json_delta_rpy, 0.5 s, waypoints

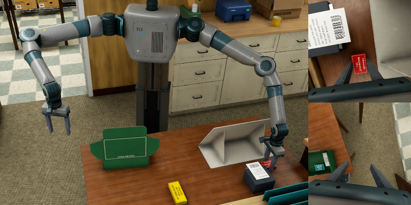R 546 -419 238, 0 0 -100, -6 -100 0, 84. L 427 721 22, 0 0 -100, -94 -35 0, 51. Base. Camera 1772 192 1339, -81 -8 -58, -11 99 2

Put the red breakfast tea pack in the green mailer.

{"right": {"position": {"x": 0.1, "y": 0.3, "z": 0.0}, "rotation": {"roll": 0.1, "pitch": 0.2, "yaw": -0.1}}, "left": {"position": {"x": 4.5, "y": 3.0, "z": 39.3}, "rotation": {"roll": 0.1, "pitch": 0.0, "yaw": 0.0}, "grip": 0.31}, "base": {"forward": 0.0, "left": -0.1, "turn_left": 0.0}}
